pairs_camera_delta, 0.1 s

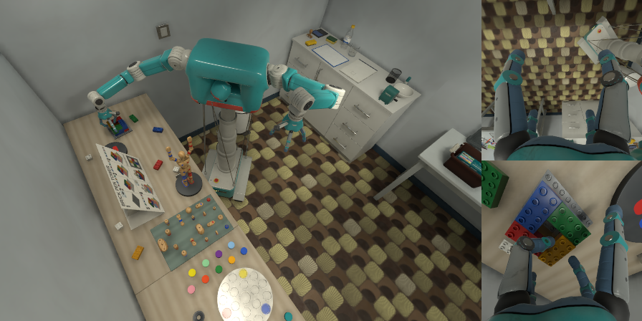R -854 -243 1562, -6 54 84, -76 52 -39, 34, tips 0 -23 123, 82 0 120, 0 24 123, -76 0 121. L 205 -106 1042, -7 54 84, -98 -21 5, 126, tips 0 73 123, 73 0 123, 0 -73 123, -73 0 123. Base. Camera 1321, 7 -54 -84

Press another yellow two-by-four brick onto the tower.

R: position x=-1 y=+0 z=+0 rotation rx=+0.1 ry=+0.1 rz=+0.0 grip=+2 thumb thumb_x=+0 thumb_y=-2 thumb_z=+0 index index_x=+11 index_y=+0 index_z=-8 middle middle_x=+0 middle_y=+1 middle_z=+0 ring ring_x=-14 ring_y=+0 ring_z=-8 | L: position x=+0 y=+0 z=+0 rotation rx=+0.1 ry=+0.0 rz=+0.0 | base forward=+0 left=+0 turn_left=+0.0
